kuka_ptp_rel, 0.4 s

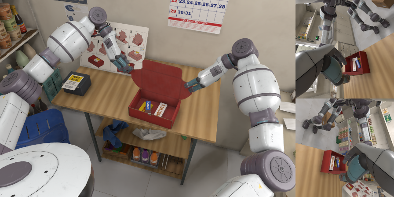R joints 121 44 -65 65 127 -99 -123, 848 -264 1043, 36 45 -82, -79 61 -2, 40, tips 21 27 154, 30 88 155, 6 88 155. L joints 123 26 -66 56 125 -100 -126, 881 79 1051, 28 -52 -81, 89 45 2, 40, tips 21 -28 153, 30 -89 154, 6 -88 155. Torso joints 305. Base. Camera 75 -253 1720, 67 18 -72, 28 -96 2

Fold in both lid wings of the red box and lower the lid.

R: PTP_REL {A1 -0.31, A2 -0.76, A3 -0.20, A4 -0.70, A5 -0.33, A6 0.39, A7 -0.41}
R: GRIP(40.3)
L: PTP_REL {A1 0.28, A2 -0.65, A3 -1.52, A4 -1.04, A5 0.64, A6 0.76, A7 -1.15}
L: GRIP(40.3)
